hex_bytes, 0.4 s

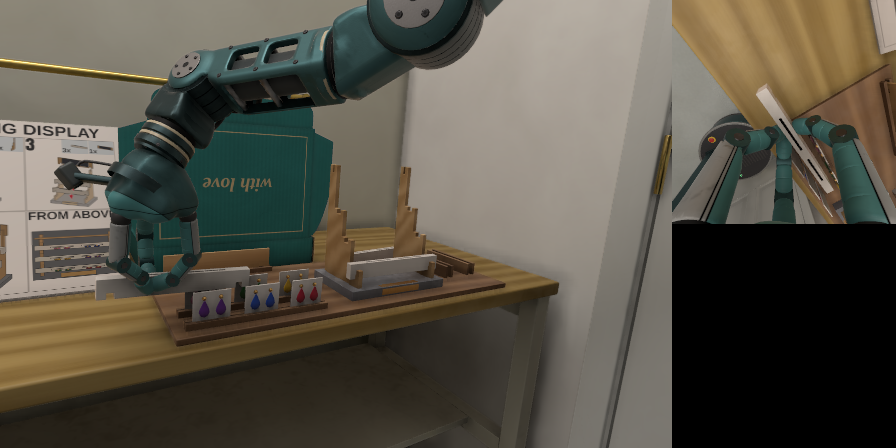R -211 182 501, -9 99 15, 47 -9 88, 4, tips 0 -4 149, 17 10 151, -6 4 146. Base. Camera 254, 1 19 98, 100 -6 0

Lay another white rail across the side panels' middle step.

82A81A6DC800800800D0A800800800800800800800800800800800800
